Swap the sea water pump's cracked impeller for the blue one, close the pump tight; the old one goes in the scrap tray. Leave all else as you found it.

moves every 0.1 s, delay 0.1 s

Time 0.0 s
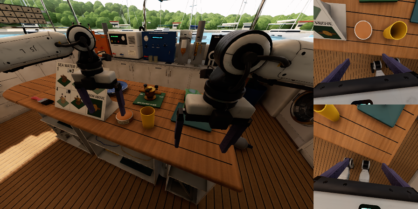C536 R535576297500600500599500488128e606520276 L449574335500600500599500489128e393518286 E507536

hold
E510499
E534497
E567493
E598490
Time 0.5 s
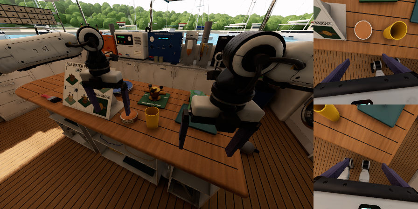C535 R540576294500600500598500481128e609520268 L458574338500600500598500481128e398518294 E512536

E618488
E621488
E607489
E577492
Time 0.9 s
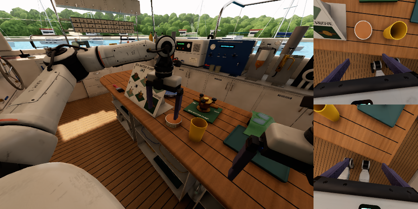C532 R567577268500600500577500437128e616521212 L515575346500600500577500437128e442520336 E540533

hold
hold
hold
hold
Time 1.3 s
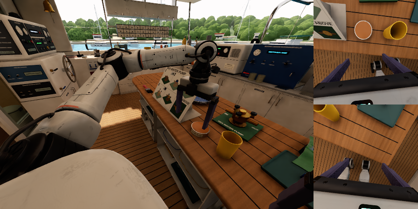C531 R574578254500600500563500422128e610522189 L539576341500600500563500422128e465520345 E551531

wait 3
B500500501
B500500506
B500500514
B500500523
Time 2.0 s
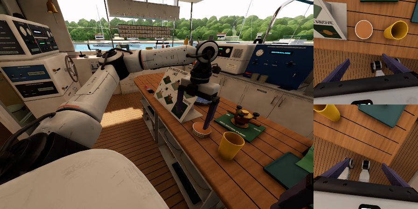C531 R574578254500600500563500422128e610522188 L539576341500600500563500422128e466520346 E552531

B500500530
L499500500 B500500537
R500500501 B500500544
L499500501 B500500551
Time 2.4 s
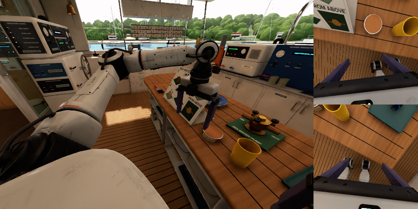C531 R574578254500600500563500422128e609522187 L539576341500600500563500422128e467520346 E552531

B500500557
R499500500 B500500563
B500500567
B500500571
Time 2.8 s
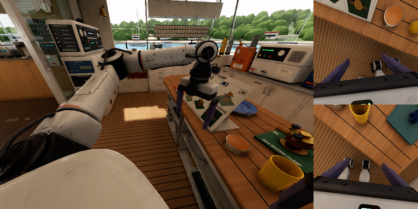C531 R574578254500600500563500422128e609522186 L539576341500600500563500422128e468520346 E552531

B500500575
L499500500 B500500578
B500500580
B500500581
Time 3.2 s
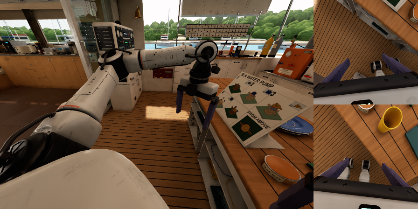C531 R574578254500600500563500422128e609522186 L538576341500600500563500422128e468520346 E552531

B500500582
B500500581
B500500580
B500500579
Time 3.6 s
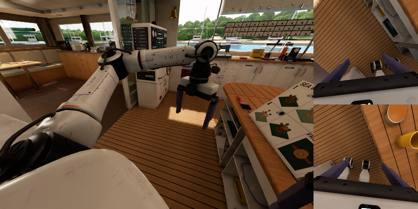C531 R574578254500600500563500422128e609522186 L538576341500600500563500422128e468520346 E552531

B500500576
B500500573
B500500569
B500500564
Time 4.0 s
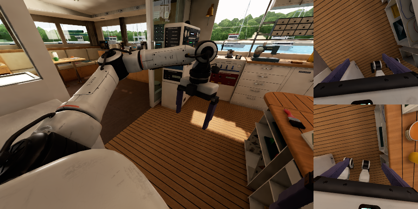C531 R574578254500600500563500422128e609522186 L538576341500600500563500422128e468520346 E552531

B500500559
L501500500 B500500553
B500500546
B500500540
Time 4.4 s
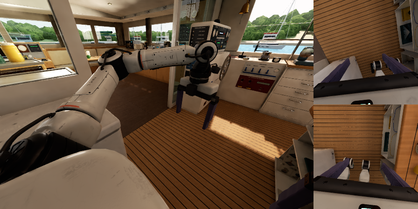C531 R574578254500600500563500422128e610522189 L539576341500600500563500422128e464520345 E552531

B500500533
L500500499 B500500525
R501500499 L501500499 B500500517
B500500509
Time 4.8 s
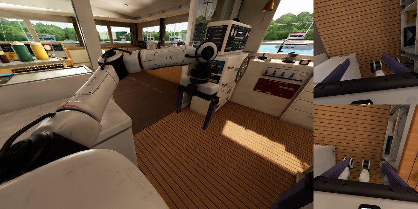C531 R574578254500600500563500422128e610522189 L539576341500600500563500422128e465520345 E552531

B501500501
B506500490
L501500500 B513500478
B521499465
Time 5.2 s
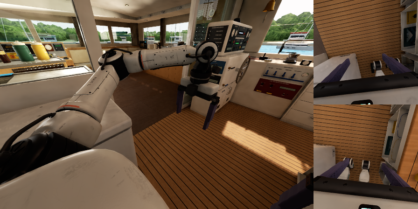C531 R574578254500600500563500422128e610522190 L539576341500600500563500422128e463520345 E552531

L502500500 B527499454
R501500499 B533499445
B537498438
L501501500 B541497432
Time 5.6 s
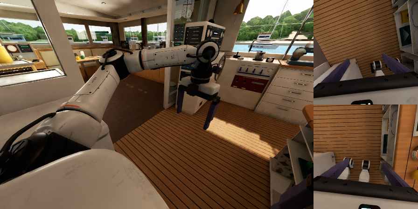C531 R574578254500600500563500422128e610522189 L539576341500600500563500422128e465520345 E552531

B543497427
B544497425
B544497425
B542497427
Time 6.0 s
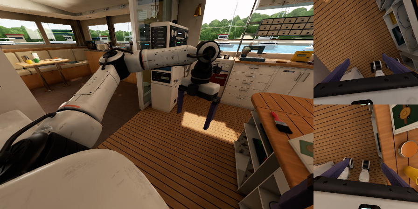C531 R574578254500600500563500422128e610522189 L540576341500600500563500422128e465520345 E552531

B540497431
B536498438
B532498446
L499499500 B526499455
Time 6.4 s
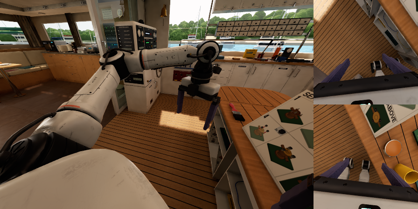C531 R574578254500600500563500422128e609522190 L539576341500600500563500422128e461520344 E552531

B520499466
R499500500 B513500478
L499500500 B506500490
R499500501 L498500500
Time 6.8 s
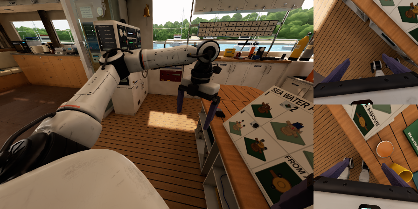C531 R574578254500600500563500422128e610522189 L539576341500600500563500422128e465520345 E552531

hold
R500500500
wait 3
E496500
E482500
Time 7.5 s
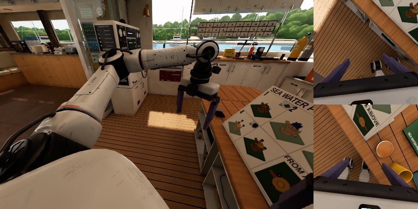C531 R574578254500600500563500422128e610522189 L539576341500600500563500422128e465520346 E552531

E457501
E427501
E398502
E373502
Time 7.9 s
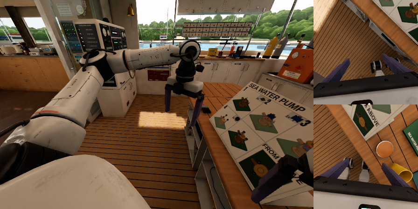C531 R569578265500600500574500433128e615522206 L521576345500600500574500433128e447520338 E543532

E354502
E342502
E338502
E341502
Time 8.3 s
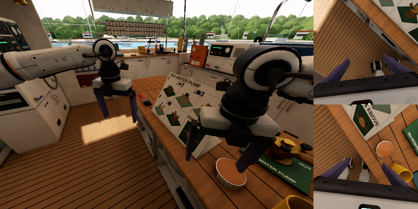C532 R530578299500600500600500495128e602522283 L442575330500600500600500495128e389520278 E503532

E351501
E369501
E393501
E421501
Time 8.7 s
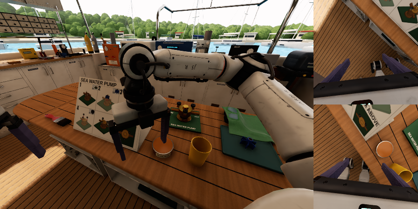C532 R482578301500600500583500556128e550521332 L393575274500600500583500556128e381520201 E466532

E453501
hold
hold
hold
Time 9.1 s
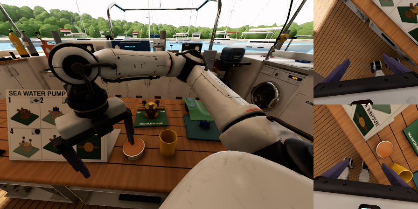C532 R467577296500600500569500572128e527521339 L385575250500600500569500572128e390520176 E454533

hold
hold
hold
R507496503500500500460
R514492506500501500460
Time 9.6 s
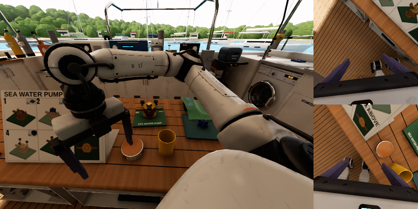C533 R467577295500600500569500573128e526521340 L385575249500600500569500573128e390520175 E454533

R522487512500505500460
R527485517500513500460
R524487520500529500460
R519491520500544499460e529493501
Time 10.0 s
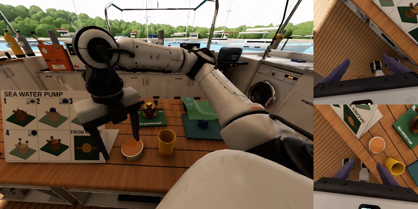C533 R476572301499600500579501561076e536520342 L385575249500600500569500573128e390520175 E454533

R515494520500550499469e525493499
R512495521500552500500e521495498
R510497522500553500500e520498499
R508498522500553500500e517497498
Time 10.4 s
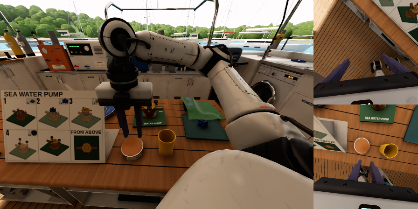C533 R483569311500600500599500489034e548518342 L385575249500600500569500573128e390520175 E454533

R506499523500552500500e515498498
R505499524500552500500e513499498
R505500524500552500500e512499498
R505501523500552500500e510499498
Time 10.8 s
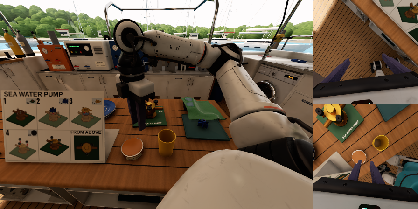C533 R485568321500600500561500421034e555517341 L385575249500600500569500573128e390520175 E454533

R504501524500553500500e509500499
R504501524501553500500e508500499
R504501524501552500500e507499498
R504500524500552500500e506499498
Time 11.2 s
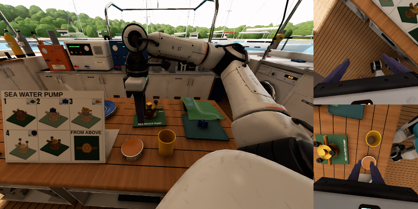C533 R487569331500600500485500401034e560518341 L385575249500600500569500573128e390520175 E454533

R505500524500552500500e506498498
R505501524500552500500
R504500524501553500500
R504501524501553499500
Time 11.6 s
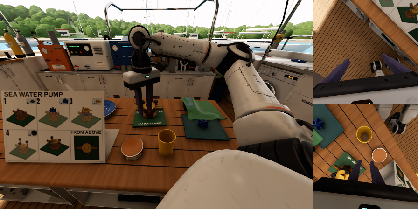C533 R489569343500600500413499451034e563517340 L385575249500600500569500573128e390520175 E454533

R504501523500552499500
R504501523500552500500
R504502524501552500500e502496498
R504503524501552500500
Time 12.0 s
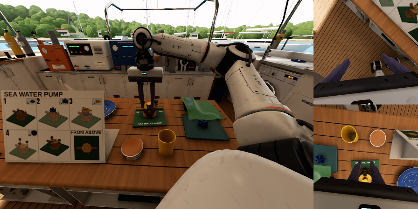C533 R491570353500600499402500519034e563518340 L385575249500600500569500573128e390520175 E454533

R504504523501552500500
R504507523500552500500
R504510525500547500500
R505511525500539500500
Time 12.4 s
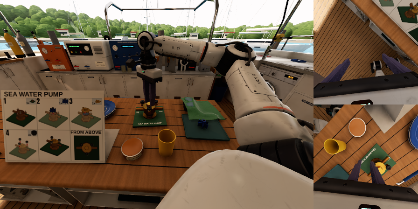C533 R492572363500600500444500583034e563517340 L385575249500600500569500573128e390520175 E454533

R504510521501523500500
R503508515501508500500
R501505509e498498500
R501503505
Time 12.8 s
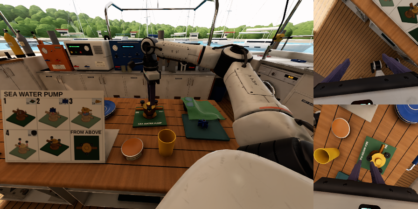C533 R494576372500600500471500596034e562518340 L385575249500600500569500573128e390520175 E454533

hold
R500500501
hold
R500500500
R500501500
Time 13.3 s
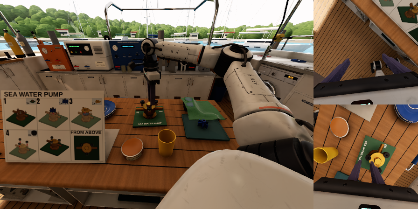C533 R494576372500600500470500595034e562518340 L385575249500600500569500573128e390520175 E454533

R497506501
R493511503
R491518504
R491523504
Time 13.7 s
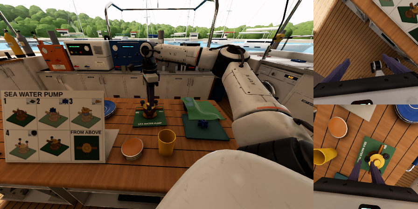C533 R492581373500600500470500595034e559519341 L385575249500600500569500573128e390520175 E454533

R494521502
R498515500500500500500
R500507499
R500502500
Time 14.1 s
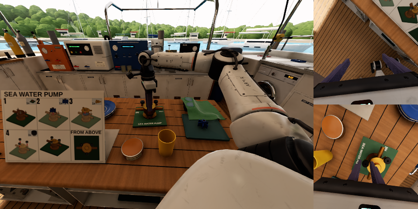C533 R490588374500600500470500595034e558521342 L385575249500600500569500573128e390520175 E454533

hold
R500500500500500500466
hold
hold
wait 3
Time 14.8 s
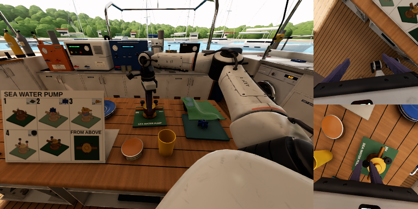C533 R490588374500600500470500595025e558522342 L385575249500600500569500573128e390520175 E454533

hold
hold
R500500501500477500500
R500500501500454500500
R500500501500445500500
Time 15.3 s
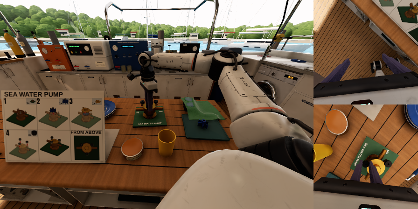C533 R490588374500600500449500586025e558522342 L385575249500600500569500573128e390520175 E454533

R500500501500445500500e500500500
R499500501500445500500
R499500501500445500500
R499500501500445500500
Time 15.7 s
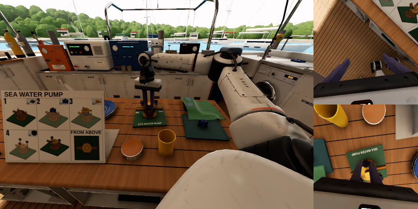C532 R490588374500600500402500520025e558523343 L385575249500600500569500573128e390520175 E454533

R499500501500444500500
R499500501500444500500e500501500
R499500501500445500500
R499500501500445500500
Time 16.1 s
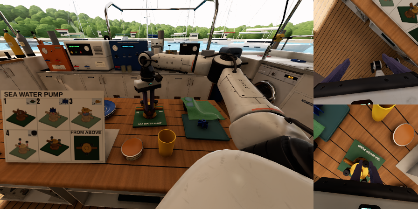C533 R490588374500600500426500433025e559525343 L385575249500600500569500573128e390520175 E454533

R499500501500444500500
R499500501500444500500
R499500501500445500500e499499500
R499500501500445500500
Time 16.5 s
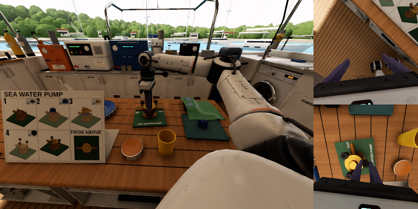C533 R490588374500600500501500400025e559526343 L385575249500600500569500573128e390520175 E454533

R499500501500444500500
R499500501500445500500
R499500501500445500500
R499500501500444500500
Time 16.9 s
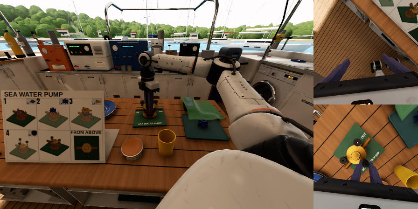C533 R490588374500600500567500426025e559527343 L385575249500600500569500573128e390520175 E454533

R499500501500444500500e499499500
R499500501500445500500
R499500501500445500500
R499500501500445500500
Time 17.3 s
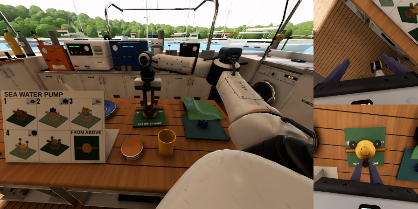C533 R490588374500600500599500511025e559528343 L385575249500600500569500573128e390520175 E454533

R499500501500448500510
R499500501500468500500
R499500501500489500500
hold
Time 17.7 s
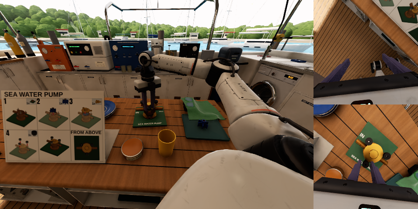C533 R490588374500600500583500556035e559529344 L385575249500600500569500573128e390520175 E454533

R500500499500503500500
R501500499500523500500e501496499
R501500500500544500500
R500499500500553500500
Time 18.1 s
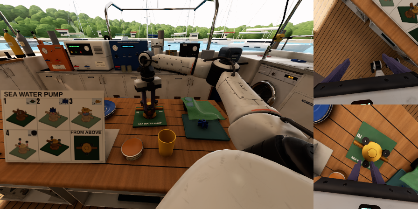C533 R490588374500600500597500526035e559527343 L385575249500600500569500573128e390520175 E454533

R499500500500555500500
R500500500500555500500e498496500
R500500500500555500500
R500500500500555500500
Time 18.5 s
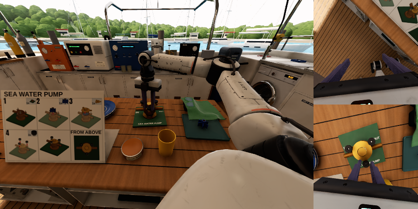C533 R490588374500600500584500445035e558527343 L385575249500600500569500573128e390520175 E454533

R500500500500554500500
R500500500500554500500
R500500500500555501500e501495499
R500500500500555501500
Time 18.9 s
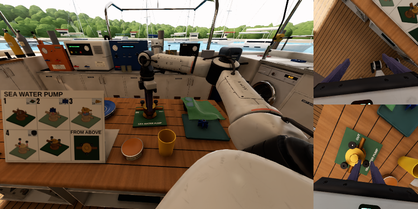C533 R490588374500600500526500404035e558527343 L385575249500600500569500573128e390520175 E454533

R500500500500555500500
R500500500500555500500
R500500500500554500500
R500500500500554500500e500496499
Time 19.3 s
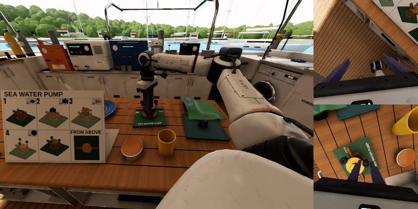C533 R490588374500600500446500416035e558525343 L385575249500600500569500573128e390520175 E454533

R500500500500555500500
R500500500500555500500
R500500500500555500500
R500500500500555500500e499495499
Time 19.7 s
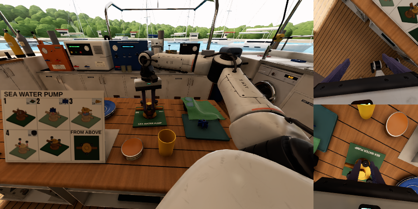C533 R490588374500600500401500484035e558524343 L385575249500600500569500573128e390520175 E454533

R500500500500555499500
R500500500500554499500
R500500500500551500500
R500500500500532500500
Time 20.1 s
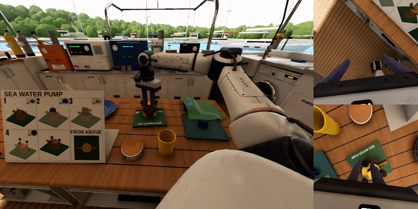C533 R490588374500600500421500562035e558522342 L385575249500600500569500573128e390520175 E454533

hold
R500500500500501500500
R500500500500500500465
hold
hold
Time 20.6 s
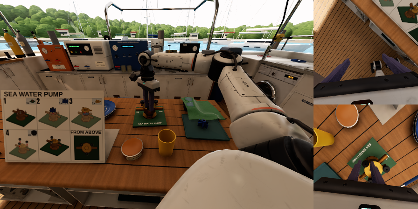C533 R490588374500600500434500575035e558522342 L385575249500600500569500573128e390520175 E454533

hold
hold
hold
R499500501500496501500
R499500501500477501500
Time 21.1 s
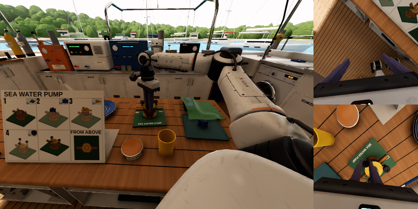C533 R490588374501600499434501575025e558522342 L385575249500600500569500573128e390520175 E454533

R499500501500456501500e501500500
R499500501500446501500
R499500501501445501500
R499500501500445501500
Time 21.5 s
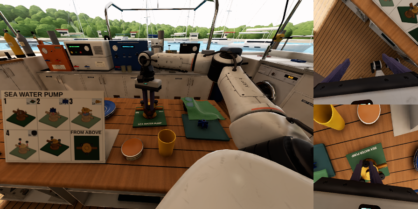C533 R490588374501600499405501530025e558523343 L385575249500600500569500573128e390520175 E454533

R499500501500444501500
R499500501500444501500e501501500
R499500501500444501500
R499500501500444501500
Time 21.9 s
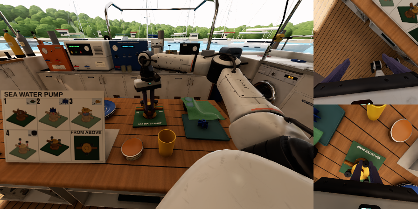C533 R490588374501600500414501449025e558524343 L385575249500600500569500573128e390520175 E454533

R499500501500445501500
R499500501499445501500
R499500501499444501500e500500500
R499500501499444501500
